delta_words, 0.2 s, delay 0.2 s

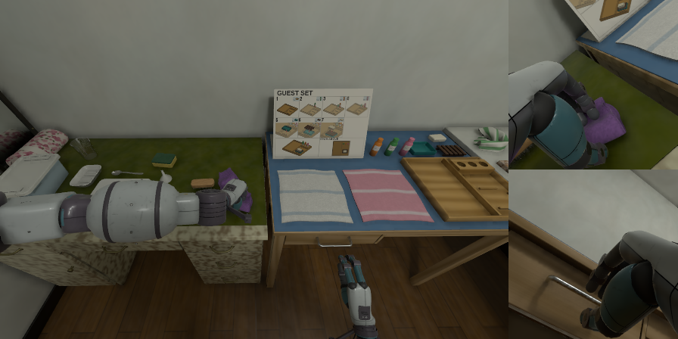R 311 739 254, -1 23 97, 1 -97 23, 26, tips 22 34 153, 30 81 155, 6 81 155. L -57 644 443, 5 98 18, -22 18 -96, 38, tips 21 -29 153, 30 -87 155, 6 -88 154. Base. Head 0 46. Camera 1398, 0 72 70, 100 0 0

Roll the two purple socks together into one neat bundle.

R right 0 close 1t500500499i500499500 L down 3 away 1 tipaway 0 close 4t500496500i500504500m500503501 B500500500
